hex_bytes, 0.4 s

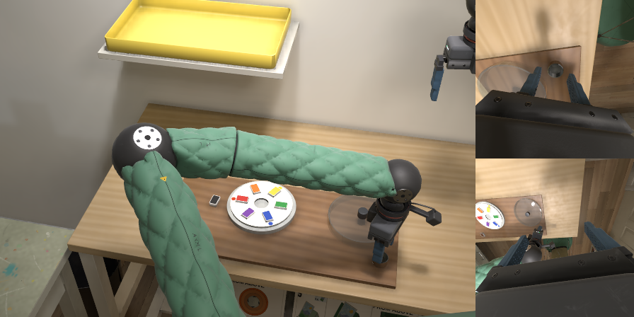R 439 710 966, 0 100 0, 100 0 -7, 110. L 298 1034 839, 0 100 0, -56 0 -83, 51. Camera 1096, -2 67 74, 100 2 0

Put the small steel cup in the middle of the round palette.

8007FC8008008007FF0007ED81488B8008007FF88D
